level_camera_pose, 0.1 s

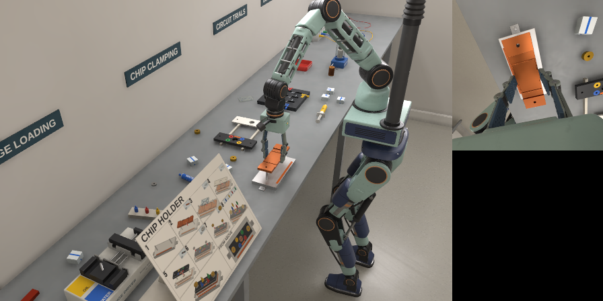R 149 926 1378, 0 100 2, -88 -1 47, 57. Base. Camera 1011, -2 55 84, 100 4 0
R537731594500600502412499547057 B500500500

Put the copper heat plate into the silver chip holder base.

R538732594501600502412500547048
